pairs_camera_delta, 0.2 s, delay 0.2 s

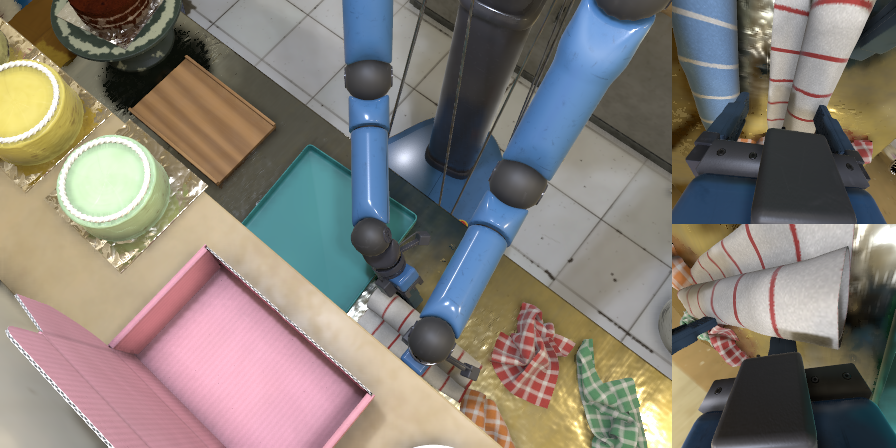R 172 166 1243, 46 63 62, -56 -33 76, 0. L 174 265 1154, 7 33 94, 67 -72 20, 94. Base. Camera 2078, -5 -33 -94

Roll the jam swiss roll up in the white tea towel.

R: position x=-4 y=+5 z=-7 grip=+1 | L: position x=+0 y=-1 z=-3
